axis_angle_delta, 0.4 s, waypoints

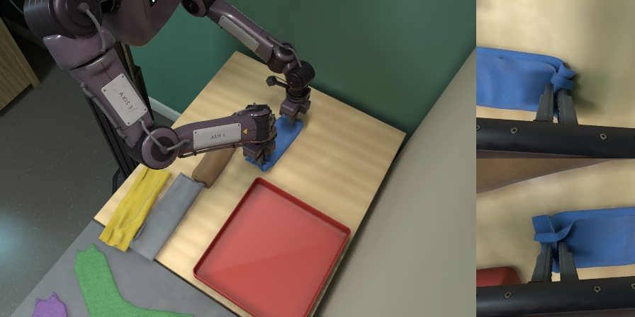R 402 -19 817, 14 -2 -99, 21 98 1, 9. L 439 156 814, 4 -6 -100, 19 98 -5, 5. Base. Camera 561 -633 1957, -17 45 -88, 92 40 2

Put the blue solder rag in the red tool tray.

right position: 0.0 0.0 0.5; rotation: -0.10 0.48 0.87 0.3; gripper: 0.8
left position: -0.1 -0.1 0.4; rotation: -0.44 0.87 -0.22 0.3
base: 0.0 0.0 0.0
